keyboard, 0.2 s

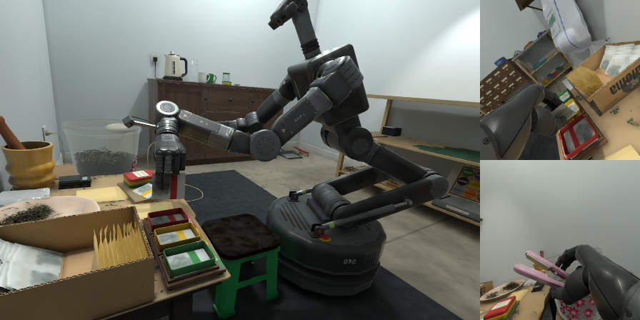R -327 219 1182, -26 30 -92, -79 -61 3, 36, tips 13 20 124, 24 72 125, 6 71 125, -10 41 61, -21 40 55. L -177 255 607, 6 95 -31, -35 31 88, 2, tips 15 -40 123, 24 -57 125, 7 -56 125, -10 -42 59, -21 -41 54. Base. Camera 379, 2 28 96, 100 -8 0

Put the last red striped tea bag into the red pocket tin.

R> x15 L> d4 f19 s17 q6 l2 x2
